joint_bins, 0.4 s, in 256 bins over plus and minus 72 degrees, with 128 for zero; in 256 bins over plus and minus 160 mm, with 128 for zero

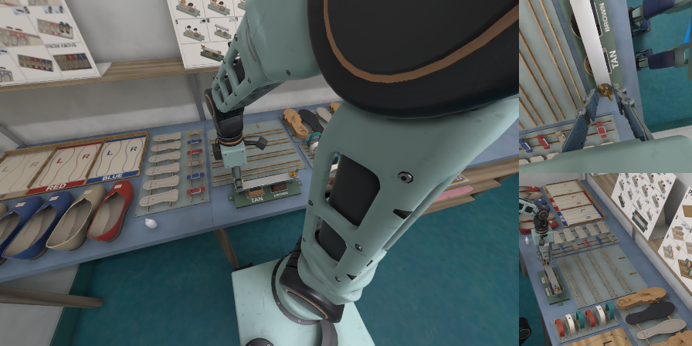R joints -44 2 -27 126 1 53 106, 354 100 87, 0 0 -100, -100 -1 0, 34. Torso joints 206. Base. Camera -5 116 552, 62 -16 -77, -25 -97 0

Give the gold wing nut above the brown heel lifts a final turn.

128 125 128 126 126 133 129 63 128 128 128 128
